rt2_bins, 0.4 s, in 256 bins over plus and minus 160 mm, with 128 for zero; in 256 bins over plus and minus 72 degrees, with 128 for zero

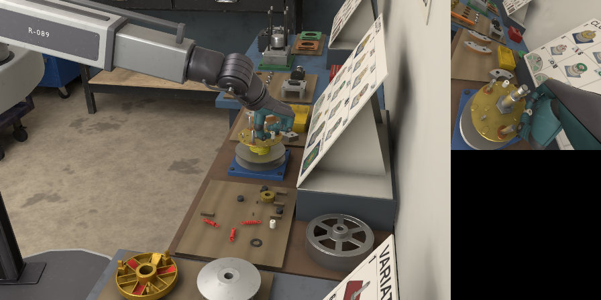R 721 -16 92, 1 0 -100, 83 56 1, 0, tips 18 36 104, 19 58 103, 7 33 78, -8 30 69, -17 31 62. Base. Camera 625 -1052 660, -2 87 -50, 100 0 -4

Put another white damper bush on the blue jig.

0 128 128 121 128 128 128 255 128 128 128 128 128 128 128 128 128 128 128 128 128 128 128 128 128 128
